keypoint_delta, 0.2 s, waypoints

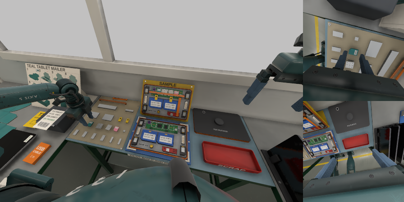R 324 208 214, 0 100 0, 98 0 -21, 110. L -329 472 353, 0 100 0, 21 0 98, 38. Base. Head 12 43. Camera 1267, 0 69 73, 100 0 0

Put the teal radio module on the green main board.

R500500500 L499505500500500500500500500
